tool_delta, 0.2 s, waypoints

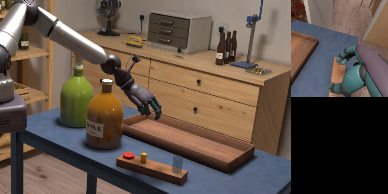R 63 562 1602, 29 89 35, 77 0 -64, 55, tips 15 12 125, 24 81 125, 6 82 125, -10 40 66, -22 39 60. Camera 1589, 2 30 95, 100 -8 0

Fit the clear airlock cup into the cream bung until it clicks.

R467560529489508521501t500500500i500500500m500500500r500500499l500500499
